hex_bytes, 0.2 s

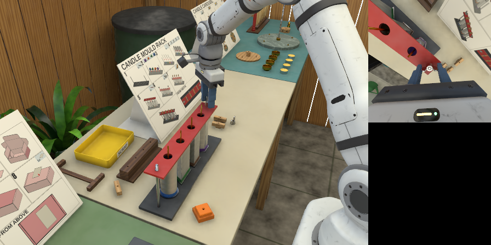R 81 523 923, 0 100 0, -37 1 93, 39. Base. Camera 686, 0 55 84, 100 -1 0

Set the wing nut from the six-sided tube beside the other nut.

800805801800800800FD6800800800
